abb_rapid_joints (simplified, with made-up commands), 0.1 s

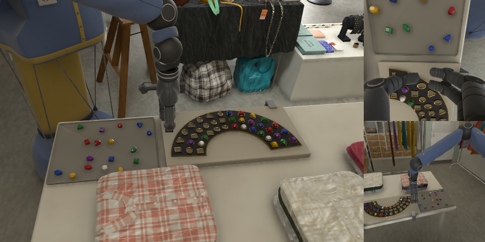R joints 118 15 -126 98 -58 22 30, 785 -16 47, 1 0 -100, -78 63 0, 19, tips 0 -22 159, 15 20 160, -15 20 160. Torso joints 521. Base. Camera 1338 -530 725, -52 54 -66, 70 71 3
MoveAbsJ [117.7,14.8,-125.9,98.2,-58.4,22.0,30.1], v10, fine, tool0;
g_MoveTo 19.4;
Set_thumb [0.0,-21.9,158.6];
Set_index [15.2,20.1,160.3];
Set_middle [-15.2,19.8,160.3];
Set_torso [521.2];
Set_base [0.0,0.0,0.0];

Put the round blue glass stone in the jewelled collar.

MoveAbsJ [117.8,17.4,-126.7,103.5,-57.3,19.6,26.5], v300, fine, tool0;
Set_thumb [0.0,-22.0,158.2];
Set_index [15.2,20.3,160.2];
Set_middle [-15.2,20.3,160.6];
Set_base [0.0,-0.1,0.0];
